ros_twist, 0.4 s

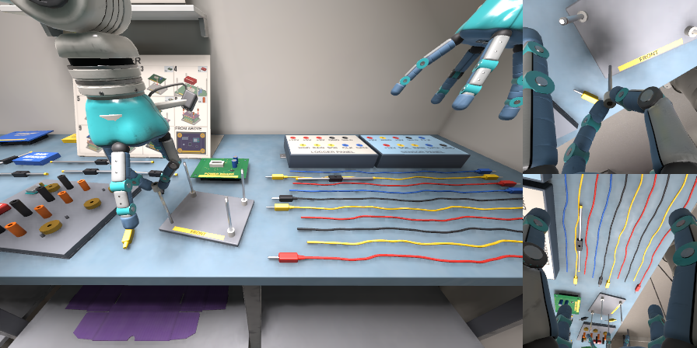R 467 -302 206, -4 18 -98, -83 54 13, 126, tips 0 -73 123, 72 0 123, 0 72 123, -72 0 123. L 379 165 102, 0 0 -100, 11 -99 0, 6, tips 0 9 123, 79 0 121, 0 -10 123, -76 0 121. Base. Head 0 34. Camera 165 0 266, 82 0 -57, 0 -100 0

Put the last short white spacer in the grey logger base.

right_twist: {linear: {x: 0.000, y: 0.000, z: 0.000}, angular: {x: 0.00, y: 0.00, z: 0.00}}
right_gripper: {position: 0.126}
right_thumb: {thumb_x: 0.000, thumb_y: 0.000, thumb_z: 0.000}
right_index: {index_x: 0.000, index_y: 0.000, index_z: 0.000}
right_middle: {middle_x: 0.000, middle_y: 0.000, middle_z: 0.000}
right_ring: {ring_x: 0.000, ring_y: 0.000, ring_z: 0.000}
left_twist: {linear: {x: -0.001, y: -0.001, z: -0.060}, angular: {x: 0.00, y: 0.00, z: 0.00}}
left_gripper: {position: 0.000}
left_thumb: {thumb_x: 0.000, thumb_y: 0.000, thumb_z: 0.000}
left_index: {index_x: 0.000, index_y: 0.000, index_z: 0.000}
left_middle: {middle_x: 0.000, middle_y: 0.000, middle_z: 0.000}
left_ring: {ring_x: 0.000, ring_y: 0.000, ring_z: 0.000}
cmd_vel: {linear: {x: 0.000, y: 0.000}, angular: {z: 0.000}}
head: {pan: 0.00, tilt: 0.00}
